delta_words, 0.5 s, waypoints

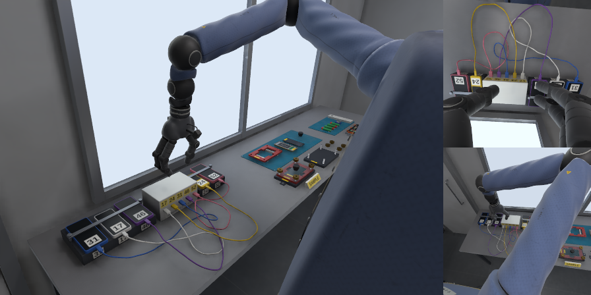R -129 461 810, -8 99 7, -67 0 -74, 69, tips 0 -47 175, 15 45 177, -15 45 177. Base. Camera 707, 2 44 90, 100 -4 0

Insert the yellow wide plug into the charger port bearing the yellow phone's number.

done
